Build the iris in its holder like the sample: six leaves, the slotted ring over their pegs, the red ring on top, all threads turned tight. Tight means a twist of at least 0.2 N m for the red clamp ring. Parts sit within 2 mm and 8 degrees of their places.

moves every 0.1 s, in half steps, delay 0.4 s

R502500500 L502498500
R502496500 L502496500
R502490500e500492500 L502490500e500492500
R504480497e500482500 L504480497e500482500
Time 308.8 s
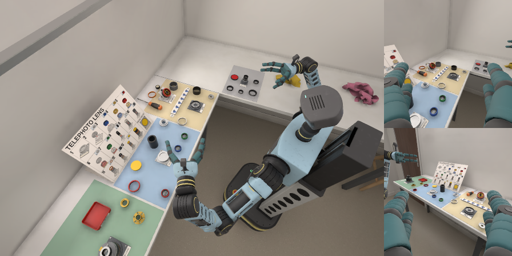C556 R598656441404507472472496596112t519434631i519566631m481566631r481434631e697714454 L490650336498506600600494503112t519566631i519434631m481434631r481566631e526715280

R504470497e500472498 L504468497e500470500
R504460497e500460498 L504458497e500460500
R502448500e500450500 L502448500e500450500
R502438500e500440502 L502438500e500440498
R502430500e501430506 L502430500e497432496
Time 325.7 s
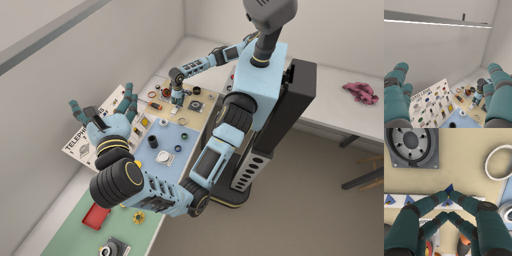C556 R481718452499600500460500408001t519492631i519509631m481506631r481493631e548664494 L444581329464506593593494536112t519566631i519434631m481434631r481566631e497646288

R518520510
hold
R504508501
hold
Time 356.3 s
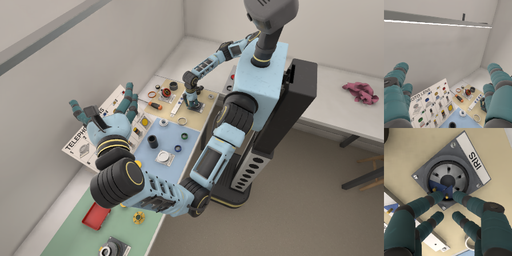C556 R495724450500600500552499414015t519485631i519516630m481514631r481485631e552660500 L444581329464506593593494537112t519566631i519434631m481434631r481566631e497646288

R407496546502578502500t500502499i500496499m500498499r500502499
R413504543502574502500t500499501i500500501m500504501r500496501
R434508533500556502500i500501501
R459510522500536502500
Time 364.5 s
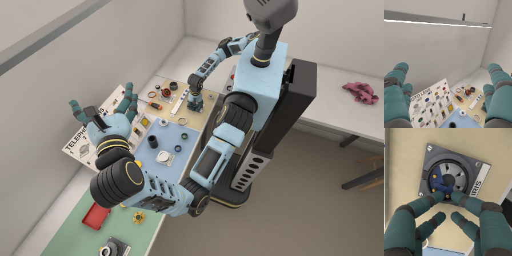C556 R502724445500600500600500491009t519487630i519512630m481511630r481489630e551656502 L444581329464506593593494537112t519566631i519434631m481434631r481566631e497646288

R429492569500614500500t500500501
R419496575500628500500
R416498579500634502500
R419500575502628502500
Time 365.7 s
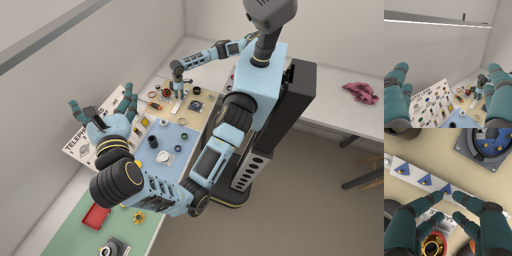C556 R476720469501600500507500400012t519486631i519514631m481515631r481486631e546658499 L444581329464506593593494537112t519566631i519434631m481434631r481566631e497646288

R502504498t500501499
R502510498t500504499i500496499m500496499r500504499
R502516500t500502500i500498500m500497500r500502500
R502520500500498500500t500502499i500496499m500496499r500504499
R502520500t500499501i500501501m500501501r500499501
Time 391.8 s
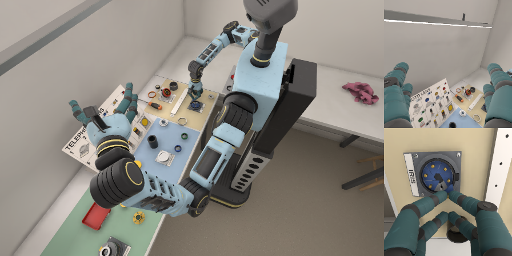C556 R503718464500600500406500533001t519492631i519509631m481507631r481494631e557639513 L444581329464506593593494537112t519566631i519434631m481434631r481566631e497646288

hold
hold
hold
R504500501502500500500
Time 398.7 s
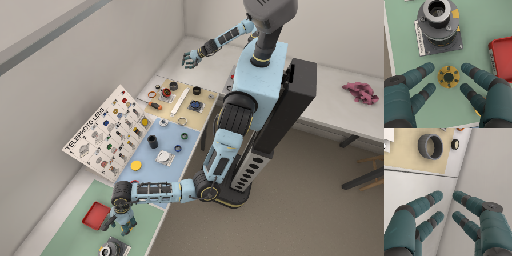C556 R486692515428567520432427501013t519485631i519514631m481514631r481486631e594623517 L422714276477591465416500554038t519527631i519472632m481472632r481528631e510673305

hold
hold
hold
L500504498
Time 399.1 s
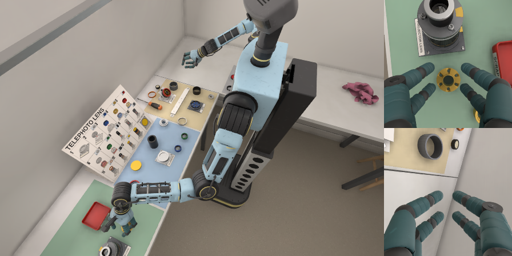C556 R487692515428567520432427501013t519485631i519514631m481514631r481486631e595623517 L422717276478591464414500552038t519527631i519472632m481472632r481528631e509674306

L500510498
L499520496500502500500
L497530495
L497534493
L497534495
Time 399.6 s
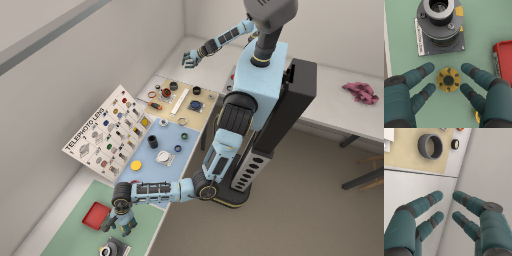C556 R487692515428567520432427501013t519485631i519514631m481514631r481486631e594623517 L422717276478591464414500552038t519527631i519472632m481472632r481528631e509674306

L499526496
L498518498
hold
hold
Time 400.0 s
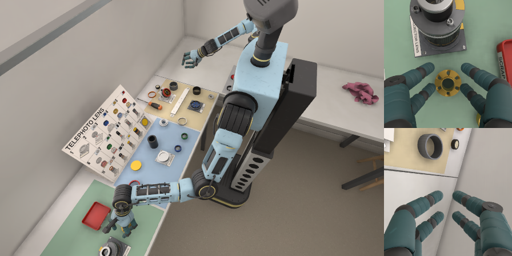C556 R487692515428567520432427501013t519485631i519514631m481514631r481486631e594623517 L421722275478591464415500552038t519527631i519472632m481472632r481528631e509674307

hold
hold
L502500498t500488500i500513500m500513500r500487500
hold
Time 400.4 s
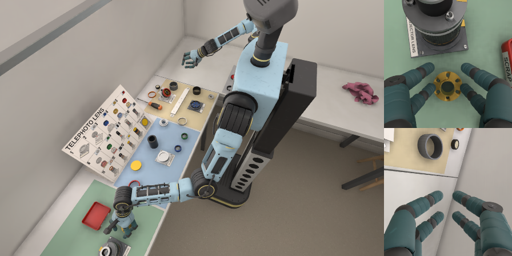C556 R487692515428567520432427501013t519485631i519514631m481514631r481486631e594623517 L421725274478591464415500552038t519527631i519472632m481472632r481528631e508674307

Lt500491500i500510500m500510500r500490500
L502500500t500498499i500505498m500506498r500494498
Lt500497497i500507496m500511495r500489495
Lt500494496i500511494m500515493r500485493
Li500509496m500515494r500485494
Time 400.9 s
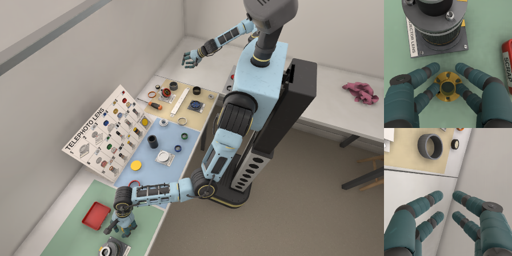C556 R487692515428567520432427501013t519485631i519514631m481514631r481486631e595623517 L421725274478591464415500552018t519517631i519482632m481480632r481520632e508674307

Lt500497499
Li500502500
hold
hold
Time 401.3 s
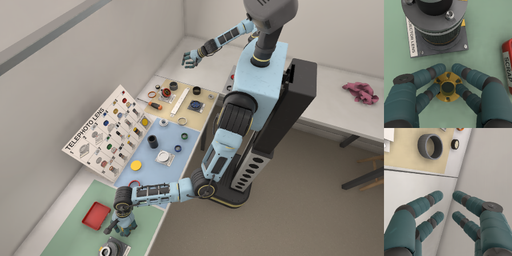C556 R486692515428567520432427501013t519485631i519514631m481514631r481486631e594623517 L421726274478591464415500552004t519512628i519491627m481481631r481519631e508674307

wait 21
L502490500
L504480501500502500500
L508462510500506498500
L513448525501510496500e513496486
L526440552502520490500e521500486
L538442581503532486500e529502488
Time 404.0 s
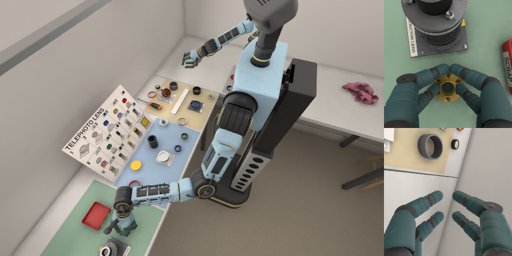C556 R486692515428567520432427501013t519485631i519514631m481514631r481486631e595623517 L421725274478591464415500552000t519510628i519494627m481481631r481519631e508674307

L548448604506542481500e532508492
L555456620506548479500e531508496
L558462626506550479500e527508499
L559466629506552479500e522506501
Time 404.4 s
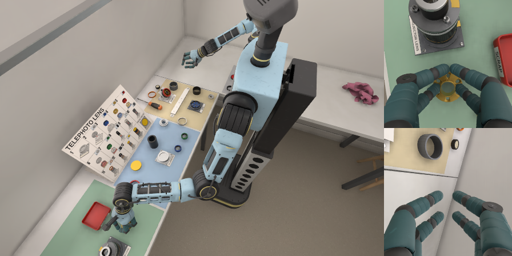C556 R486692515428567520432427501013t519485631i519514631m481514631r481486631e594623517 L422718278478591465418501557000t519510628i519494627m481481631r481519631e510674306

L561472629506554479500
L561474629508554479500
L563478629510556482500
L561478629509556484500e504506509
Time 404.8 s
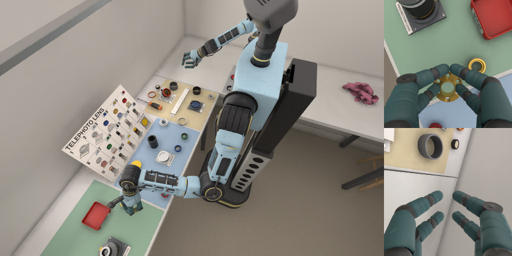C556 R487692515428567520432427501013t519485631i519514631m481514631r481486631e594623517 L430710296479594473435507575000t519510628i519494627m481481631r481519631e516675305

L561480629509556486500e497504505
L561482631509556486500e484490491
L561486631511556488500e470476476
L561488631511558488500e456464466
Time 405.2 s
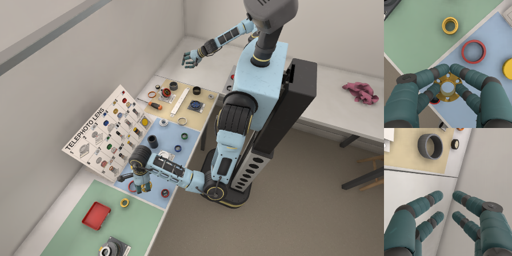C556 R487692515428567520432427501013t519485631i519514631m481514631r481486631e594623517 L440706317482597481461510592000t519510628i519494627m481481631r481519631e519677306

L563490631512558490500e443458468
L565492632512558490500e433458480
L565494632512558490500e428460493
L565498632512558492500e426470513
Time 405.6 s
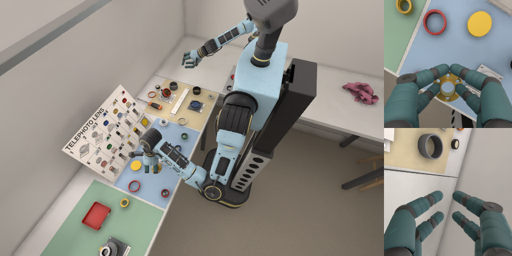C556 R487692515428567520432427501013t519485631i519514631m481514631r481486631e594623517 L450703339485598491492508599000t519510628i519494627m481481631r481519631e517676305

L563500631513558495500e439492537
L563502631515558495500e455514558
L562502633515558497500e468530575
L564504634515558499500e474532585
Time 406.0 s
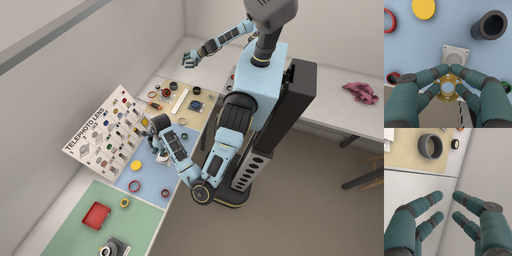C556 R487692515428567520432427501013t519485631i519514631m481514631r481486631e594623517 L461701364488599501529502596000t519510628i519494627m481481631r481519631e504668301

L562508633516558501500e478530587
L562510633516558501500e482526588
L560512633516558503500e486522589
L562512633517556506500e487518591
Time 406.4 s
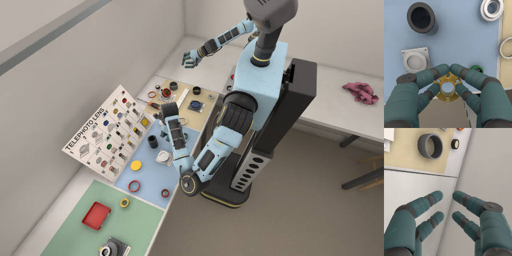C556 R487692515428567520432427501013t519485631i519514631m481514631r481486631e594623517 L470701383492599510555496583000t519510628i519494627m481481631r481519631e499670309

L561514633517556508500
L561518631519556508500
L559520629518556510500
L562524627518554510500
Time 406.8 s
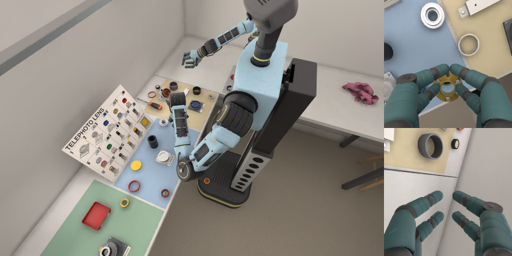C556 R487692515428567520432427501013t519485631i519514631m481514631r481486631e594623517 L481703408496598520581491558000t519510628i519494627m481481631r481519631e495675327

L560528627518554512500
L558532624518552512500
L554536615518548512500
L547538599516542511500
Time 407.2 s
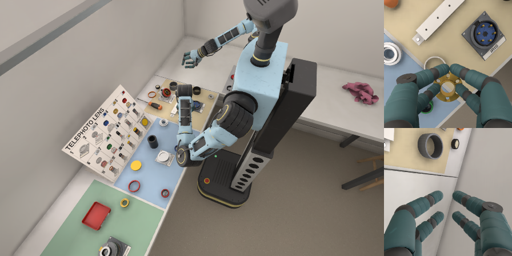C556 R487692515428567520432427501013t519485631i519514631m481514631r481486631e595623517 L490706427499596529594491533000t519510628i519494627m481481631r481519631e494677338

L536538573513530509500
L522534543509518506500
L510526520507510504500
L505518505
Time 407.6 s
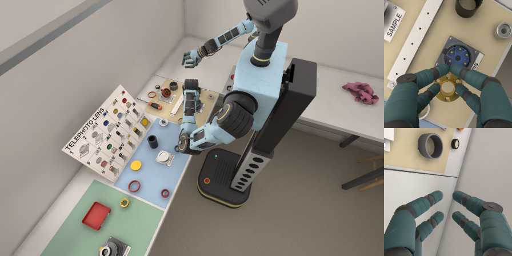C556 R487692515428567520432427501013t519485631i519514631m481514631r481486631e595623517 L500712450503593538600497501000t519510628i519494627m481481631r481519631e497676355

L502510500
hold
hold
hold
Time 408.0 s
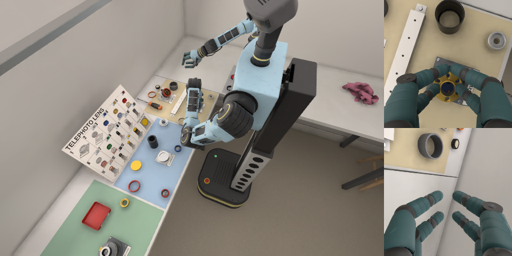C556 R487692515428567520432427501013t519485631i519514631m481514631r481486631e595623517 L504717458504591541600500490000t519510628i519494627m481481631r481519631e498676359

hold
hold
hold
L501498494
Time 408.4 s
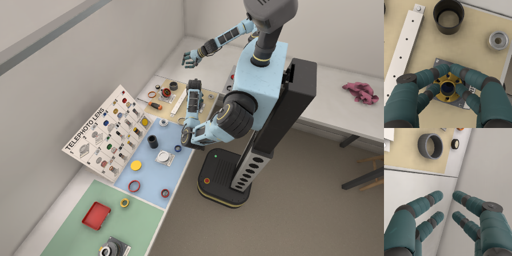C556 R487692515428567520432427501013t519485631i519514631m481514631r481486631e595623517 L504718458504590542599500489000t519510628i519494627m481481631r481519631e498677358

hold
hold
hold
hold
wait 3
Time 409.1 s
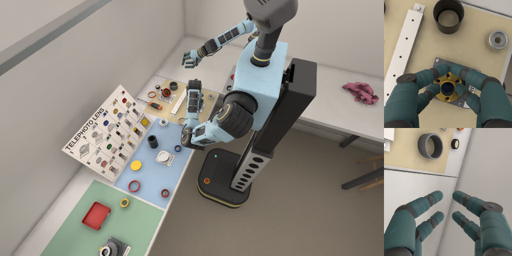C556 R487692515428567520432427501013t519485631i519514631m481514631r481486631e595623517 L504718458504590542599500489000t519510628i519494627m481481631r481519631e498677358

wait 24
L502496498500498500500
L502494500500496500500
L504494503
L505494505
L504496503500498500500
hold
hold
L502498498
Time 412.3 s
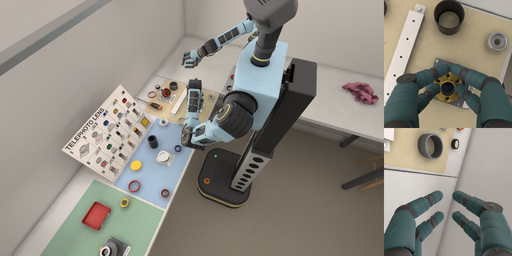C556 R487692515428567520432427501013t519485631i519514631m481514631r481486631e595623517 L504717458504591542600500491000t519510628i519494627m481481631r481519631e499677358

hold
hold
hold
hold
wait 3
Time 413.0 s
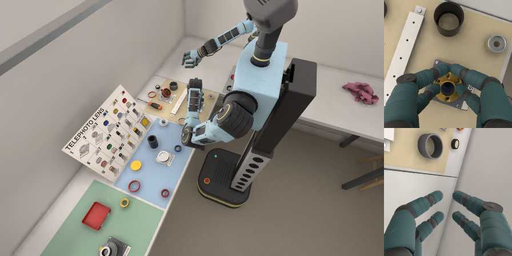C556 R487692515428567520432427501013t519485631i519514631m481514631r481486631e595623517 L504717459503591542600500492000t519510628i519494627m481481631r481519631e499677359

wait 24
L500500498502500500500
L500502498
L501504496502502500500
hold
L500502498
hold
L500502498500498500500
L501500496500496500500
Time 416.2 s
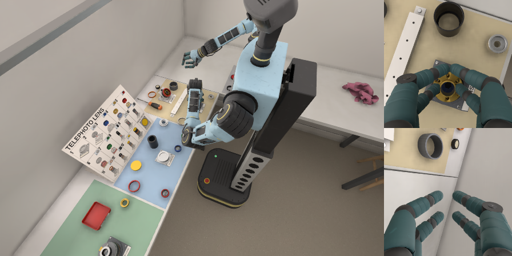C556 R487692515428567520432427501013t519485631i519514631m481514631r481486631e595623517 L504718459503590543600500491000t519510628i519494627m481481631r481519631e499677359

L503500495500500500500
L505500497500506500500
L502502498500504500500
L500502500500496500500
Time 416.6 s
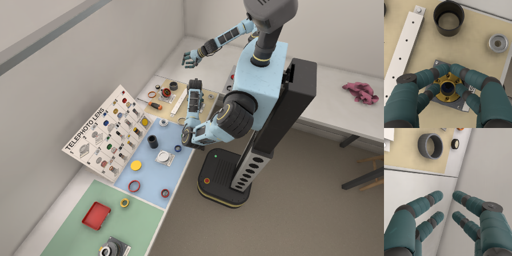C556 R487692515428567520432427501013t519485631i519514631m481514631r481486631e595623517 L504718459503590543600500491000t519510628i519494627m481481631r481519631e499677359

L500500500502496500500
L500500498
L501502496500502500500
L501506496
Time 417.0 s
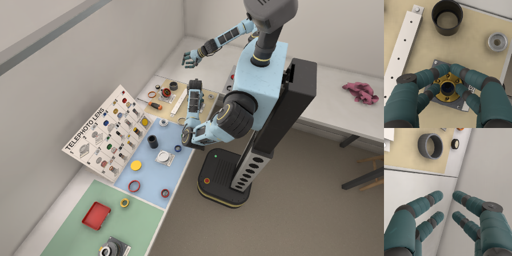C556 R487692515428567520432427501013t519485631i519514631m481514631r481486631e595623517 L505719459504590543599500490000t519510628i519494627m481481631r481519631e499677359

hold
hold
hold
hold
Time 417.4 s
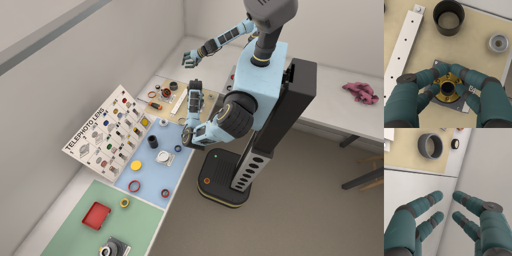C556 R487692515428567520432427501013t519485631i519514631m481514631r481486631e595623517 L504719459504590543600500491000t519510628i519494627m481481631r481519631e500677358

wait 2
L501502496
L501504496t500503501i500496501m500511496r500490496
Lt500510503i500488503m500502499r500498499
Lt500514503i500482504m500495500r500505500
Lt500512502i500484503m500494500r500506500
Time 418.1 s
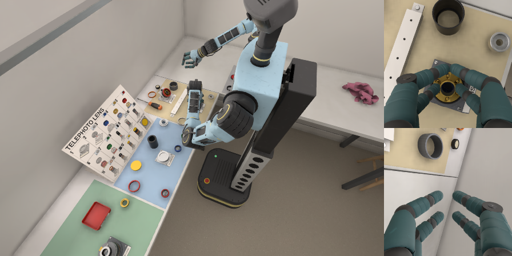C556 R487692515428567520432427501013t519485631i519514631m481514631r481486631e595623517 L504720459504590543600500491000t519510628i519494627m481481631r481519631e500677359

Lm500495500
hold
Lm500499500r500501500
L500494498
